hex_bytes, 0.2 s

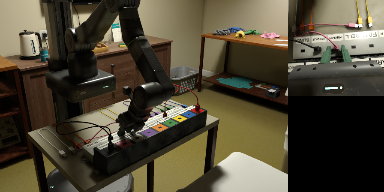R -75 503 879, -38 82 43, 75 0 67, 28. Base. Camera 566, 0 38 93, 100 0 0

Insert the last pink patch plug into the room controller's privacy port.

80980379F8017C3801BF7800800800
